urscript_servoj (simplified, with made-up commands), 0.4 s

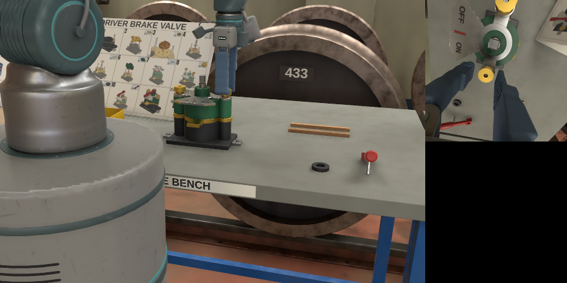R joints 31 31 110 0 40 73, 468 -267 990, -1 0 -100, 97 -24 -1, 43. Torso joints 247. Camera -670 -273 1251, 94 3 -33, 4 -100 1
servoj([0.5466, 0.5335, 1.9136, -0.0030, 0.6977, 1.2678])
rq_move(133)
set_torso([0.247])

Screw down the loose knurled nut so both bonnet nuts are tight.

servoj([0.5490, 0.5334, 1.9306, -0.0042, 0.6780, 1.2658])
